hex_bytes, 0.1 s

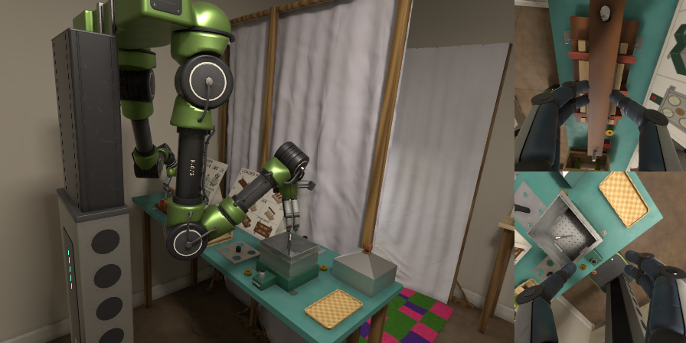R 125 363 899, 13 99 9, 11 8 -99, 69, tips 0 -44 145, 12 43 147, -12 42 147. L -437 518 1617, -2 100 -2, 77 3 64, 26, tips 0 21 145, 12 -22 146, -12 -22 146. Base. Camera 1436, 1 23 97, 100 -6 0

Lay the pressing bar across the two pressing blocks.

8028048018008008007378008008008008008008008008007F87F8800800800800E9F800800800800800800800800800800800800
